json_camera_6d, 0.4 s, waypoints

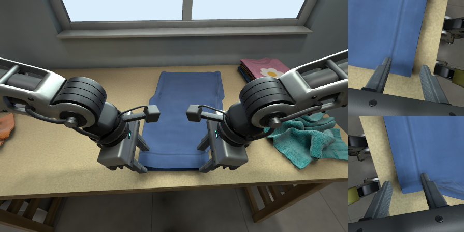R 74 104 398, -31 59 74, 0 -78 63, 48. L -78 105 397, 31 60 74, -1 77 -63, 48. Base. Head 0 46. Camera 404, 0 -69 -72
{"right": {"position": [0.074, 0.104, 0.398], "rotation": [-0.950, -0.198, -0.240, 0.004, -0.779, 0.627], "gripper": 0.048}, "left": {"position": [-0.078, 0.105, 0.397], "rotation": [0.952, -0.191, -0.241, -0.005, 0.775, -0.632], "gripper": 0.048}, "base": [0.000, 0.000, 0.000], "head": [0.000, 0.803]}

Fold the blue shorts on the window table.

{"right": {"position": [0.075, 0.119, 0.415], "rotation": [-0.951, -0.198, -0.240, 0.004, -0.779, 0.627], "gripper": 0.048}, "left": {"position": [-0.080, 0.121, 0.414], "rotation": [0.952, -0.191, -0.241, -0.005, 0.774, -0.633], "gripper": 0.048}, "base": [0.000, 0.000, 0.000], "head": [0.000, 0.803]}
